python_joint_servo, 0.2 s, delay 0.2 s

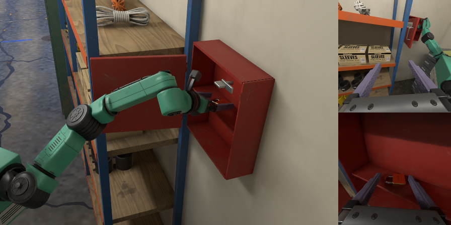R joints 123 10 67 54 -56 -71 133, 523 -607 1489, 88 -37 -31, -39 -92 0, 80. L joints 11 70 45 91 -44 97 -25, 336 304 1435, 44 -87 -24, -84 -49 23, 80. Torso joints 882. Camera -383 -819 2009, 78 33 -53, 41 -91 4
right.servo_j([2.153, 0.171, 1.166, 0.946, -0.980, -1.243, 2.326])
right.gripper.move(0.080)
left.servo_j([0.183, 1.220, 0.778, 1.592, -0.776, 1.694, -0.433])
left.gripper.move(0.080)
torso.move(0.882)

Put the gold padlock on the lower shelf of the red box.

right.servo_j([2.144, 0.172, 1.172, 0.948, -0.972, -1.235, 2.320])
right.gripper.move(0.040)
